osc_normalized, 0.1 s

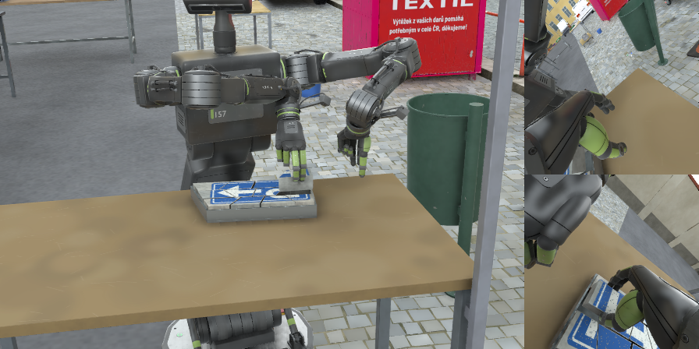R 334 90 96, 1 -1 -100, 96 -28 2, 46, tips 15 15 124, 24 76 125, 7 76 126, -10 43 56, -22 42 51. L 370 252 102, -1 0 -100, 95 -30 -1, 66, tips 15 -6 124, 24 -87 125, 7 -88 125, -10 -40 66, -21 -39 59. Base. Camera 1790 -510 705, -88 30 -36, 34 94 -3

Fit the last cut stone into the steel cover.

[-0.001, 0.002, -0.002, 0.000, 0.000, 0.000, 0.35, 0.000, 0.000, 0.000, 0.000, 0.000, 0.000, 0.000, 0.000, 0.000, 0.000, 0.000, 0.000, 0.000, 0.000, 0.000, 0.001, -0.003, 0.000, 0.000, 0.000, 0.000, -0.38, 0.000, 0.000, 0.000, 0.000, 0.000, 0.000, 0.000, 0.000, 0.000, 0.000, 0.000, 0.000, 0.000, 0.000, 0.000, 0.000, 0.000, 0.000]
